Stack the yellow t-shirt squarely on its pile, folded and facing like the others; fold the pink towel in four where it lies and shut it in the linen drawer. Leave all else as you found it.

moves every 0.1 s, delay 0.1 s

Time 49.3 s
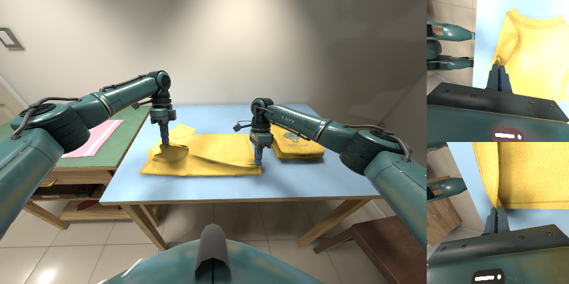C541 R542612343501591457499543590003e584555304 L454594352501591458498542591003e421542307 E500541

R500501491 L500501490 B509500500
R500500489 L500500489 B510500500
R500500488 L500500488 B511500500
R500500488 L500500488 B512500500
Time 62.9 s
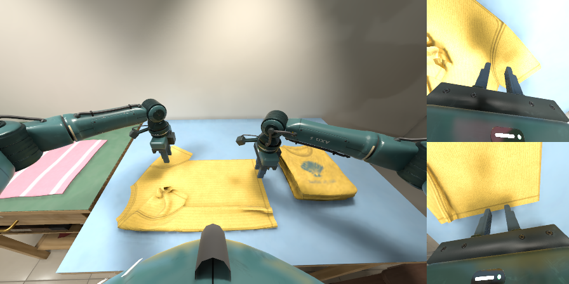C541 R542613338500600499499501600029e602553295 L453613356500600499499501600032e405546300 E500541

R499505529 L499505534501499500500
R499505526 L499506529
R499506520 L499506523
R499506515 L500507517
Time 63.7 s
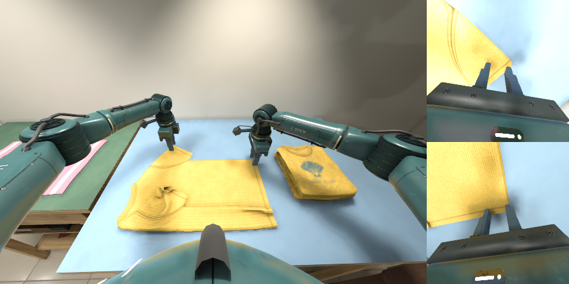C542 R541618353500600499498501600032e593555300 L452618373500600500498500600032e420550306 E500541

R500507503 L500508503
R500506501 L500507502
hold
R500501500
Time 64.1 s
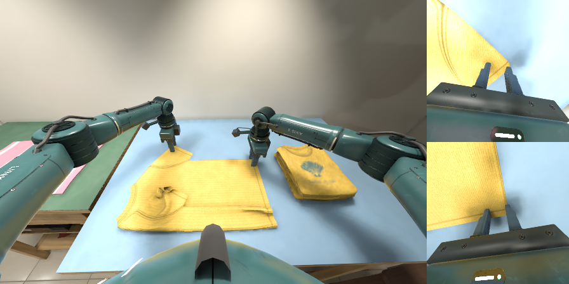C542 R541621354500600499498501600032e592556300 L452622375500600500498500600032e423552307 E500541

hold
hold
R500501500 L500501500
R500502500 L500502500
R500503500 L500503500
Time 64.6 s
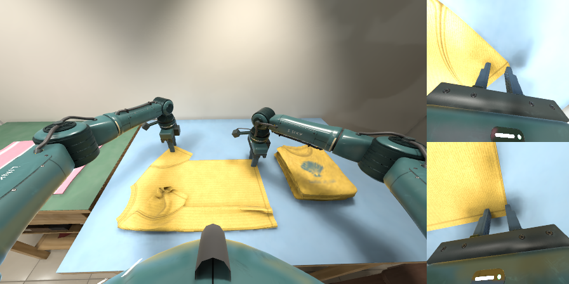C542 R541621355500600500498500600032e592556300 L452622375500600500498500600032e423552307 E500541

R500504500 L500504500
R500504500 L500504500
R500504500 L500504500
R500505500500500500495 L500504500499500500495
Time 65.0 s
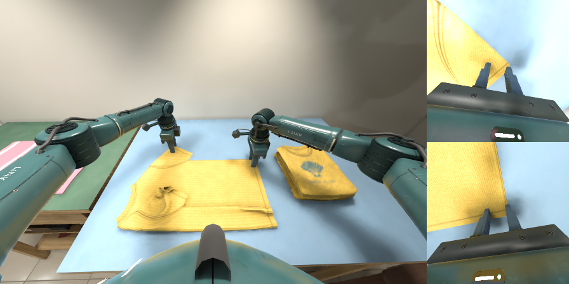C541 R541622355500600500498500600032e592557300 L452623375500600500498500600032e424553307 E500541

R500504500 L500504500
hold
L500505500
R500504501500500500496 L500505500500500500496
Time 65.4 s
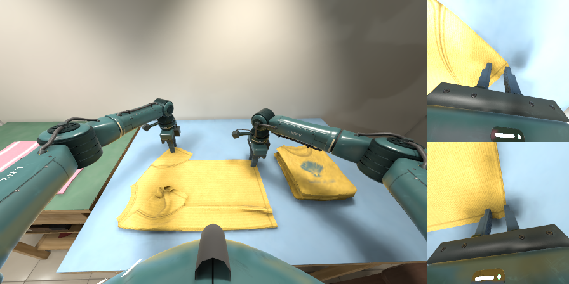C541 R541622355500600500498500600027e591557301 L452623375500600500498500600027e425553307 E500541

L500504500
hold
hold
R500504501500500500495 L500504500500500500496
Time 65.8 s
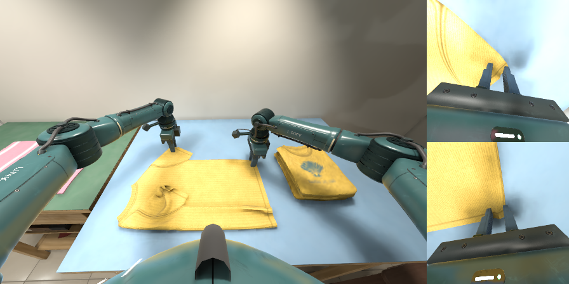C541 R541622355500600499498501600024e591557301 L452623375500600500498500600023e424553307 E500541

hold
hold
hold
R500503500501500501496 L499505500500500500495
hold
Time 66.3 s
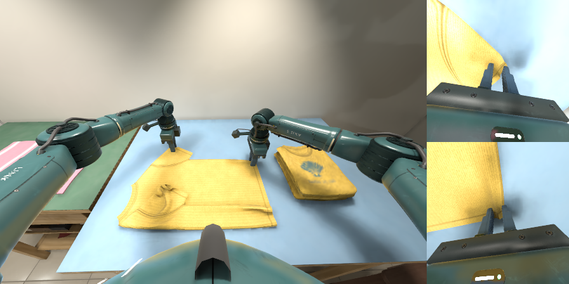C541 R541622355501600499498501600019e591557301 L452623375500600500498500600020e424553307 E500541

R501504500500500500500 L499504500
hold
R501504500500500500496 L499504500499500501496
hold
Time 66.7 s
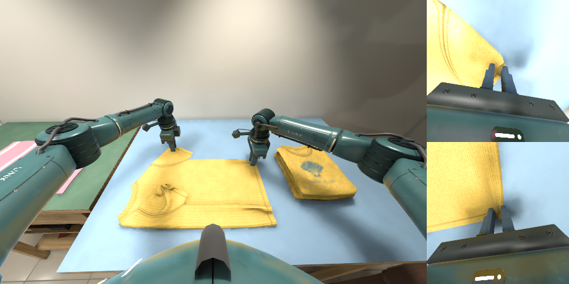C541 R541622355500600500498500600012e592557300 L452623375500600500498500600012e424553307 E500541

L500504500500500500500
hold
R500505501500500499495 L500505500500500500495
hold
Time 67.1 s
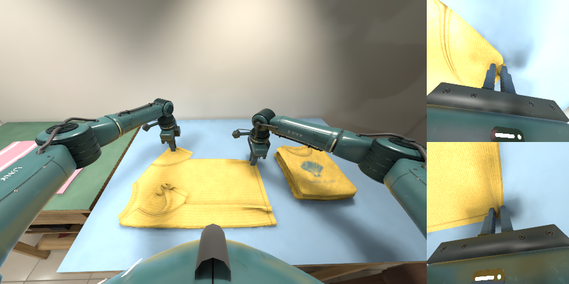C541 R541622355500600500498500600012e592557300 L452623375500600500498500600012e424553307 E500541

R501504501 L499504500
L499504500499500500503
L499505500499500500495
hold
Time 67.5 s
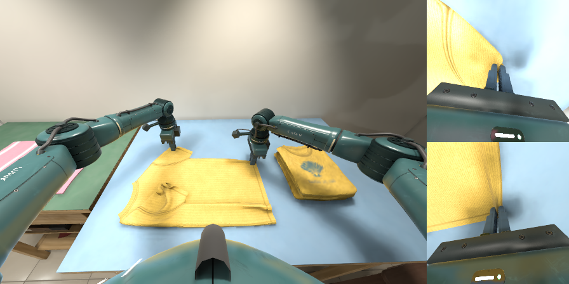C541 R541622355500600500498500600005e592557301 L452623375500600500498500600007e424553307 E500541

hold
L500504500
hold
L500505500
hold
hold
L500504500
hold
hold
hold
L500505500
hold
hold
L500504500
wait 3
L500505500
hold
hold
L500504500
R500505500
hold
R501504500
L500505500
